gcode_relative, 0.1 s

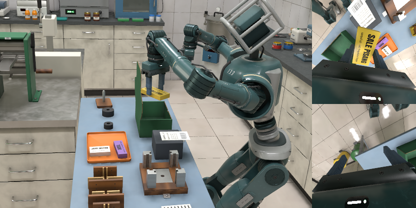R 310 -288 1038, 0 0 -100, 0 100 0, 110. L 421 211 1101, -1 0 -100, 62 78 0, 54. Base. Camera 248 1721 1656, 10 -92 -37, -99 -13 4

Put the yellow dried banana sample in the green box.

T2 G91 G1 X-7.0 Y-20.0 Z-8.5 A0.1 B0.1 C-3.8 S49.4
